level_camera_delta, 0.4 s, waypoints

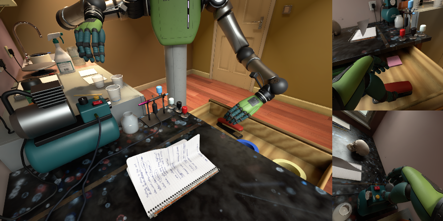R -231 112 532, 2 96 -28, 7 -28 -96, 34, tips 18 36 125, 21 85 125, 4 85 125, -12 86 122, -27 84 111. L 293 438 624, -40 86 33, 78 13 61, 67, tips 15 -6 124, 21 -88 126, 4 -88 125, -12 -89 122, -27 -91 109. Camera 1189, -3 53 85, 100 6 0

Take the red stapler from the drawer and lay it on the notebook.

R500500500500500500501t500500500i500501500m500500500r500500500l500501500 L499555502500506500499t500500500i500500500m500500500r500500500l500500500
